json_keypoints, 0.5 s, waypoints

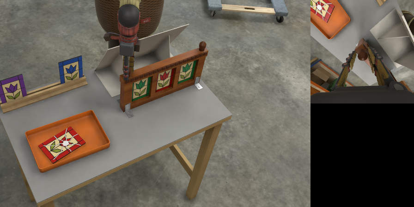R 636 -330 237, 1 1 -100, -81 58 -1, 42. Base. Camera 1642 -870 1354, -54 38 -75, 48 87 9
{"arm": {"points": [634.2, -330.8, 356.5, 661.0, -347.8, 236.7, 610.7, -311.6, 236.3]}, "base": [0.0, 0.0, 0.000]}

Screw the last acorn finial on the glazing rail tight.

{"arm": {"points": [632.5, -330.7, 356.5, 645.2, -332.8, 236.6, 624.0, -326.8, 236.3]}, "base": [0.0, 0.1, 0.000]}
